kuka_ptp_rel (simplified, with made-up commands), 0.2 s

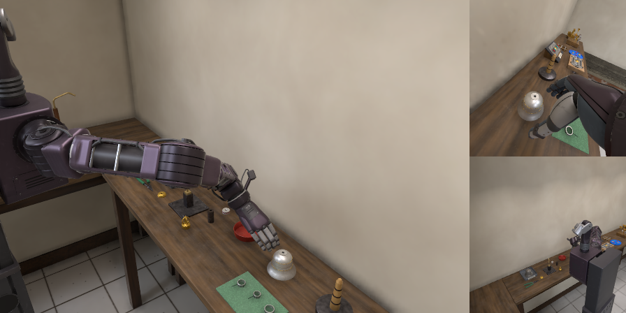R joints 104 65 -136 100 -131 75 -22, 477 -450 114, 36 -6 -93, -16 -99 0, 75, tips 13 -4 104, 18 83 106, 3 83 106, -11 84 103, -23 81 89. Torso joints 697. Base. Camera -146 -967 768, 62 64 -46, 72 -69 1

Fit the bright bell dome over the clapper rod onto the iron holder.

PTP_REL {A1 -5.04, A2 2.07, A3 4.57, A4 -4.92, A5 -0.95, A6 -1.62, A7 -2.51}
GRIP(74.3)
SET_torso({t1 3.0})
